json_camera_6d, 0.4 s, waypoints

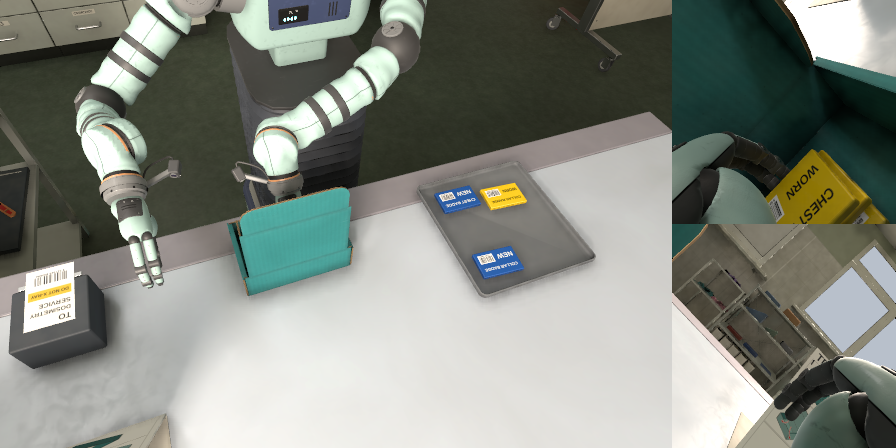R -272 70 672, 15 91 39, 31 33 -89, 43, tips 13 12 104, 18 67 105, 3 68 105. L -90 39 874, -4 59 80, -35 -76 54, 55, tips 12 -6 104, 18 -73 105, 4 -74 105. Base. Camera 1541, 3 -59 -81
{"right": {"position": [-0.272, 0.070, 0.672], "rotation": [0.939, -0.258, 0.228, 0.308, 0.334, -0.891], "gripper": 0.043, "thumb": [0.013, 0.012, 0.104], "index": [0.018, 0.067, 0.105], "middle": [0.003, 0.068, 0.105]}, "left": {"position": [-0.090, 0.039, 0.874], "rotation": [-0.937, 0.259, -0.235, -0.347, -0.763, 0.545], "gripper": 0.055, "thumb": [0.012, -0.006, 0.104], "index": [0.018, -0.073, 0.105], "middle": [0.004, -0.074, 0.105]}, "base": [0.000, 0.000, 0.000]}

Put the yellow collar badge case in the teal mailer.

{"right": {"position": [-0.272, 0.070, 0.672], "rotation": [0.938, -0.259, 0.230, 0.310, 0.334, -0.890], "gripper": 0.043, "thumb": [0.013, 0.011, 0.104], "index": [0.018, 0.068, 0.105], "middle": [0.003, 0.068, 0.105]}, "left": {"position": [-0.090, 0.039, 0.873], "rotation": [-0.937, 0.258, -0.235, -0.347, -0.763, 0.545], "gripper": 0.067, "thumb": [0.012, 0.001, 0.104], "index": [0.018, -0.079, 0.105], "middle": [0.004, -0.079, 0.105]}, "base": [0.000, 0.000, 0.000]}
